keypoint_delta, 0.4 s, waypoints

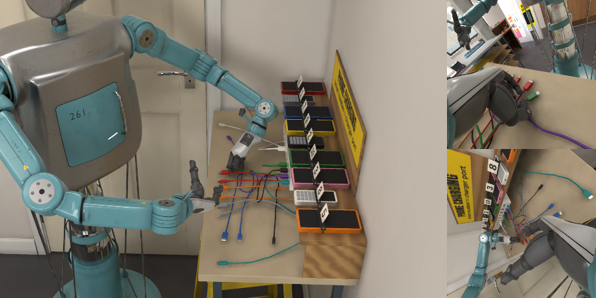R -43 871 1152, 8 -21 98, 59 80 12, 96, tips 15 -12 123, 21 106 124, 4 106 125. L 45 1061 1451, -17 98 5, 52 5 85, 6, tips 18 -32 107, 18 -62 108, 6 -43 74. Base. Camera 1072, 0 56 83, 100 0 0

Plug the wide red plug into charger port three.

R500500500t500500500 L504518509486499480486493481t500500500i500500500m500500500 B500500500
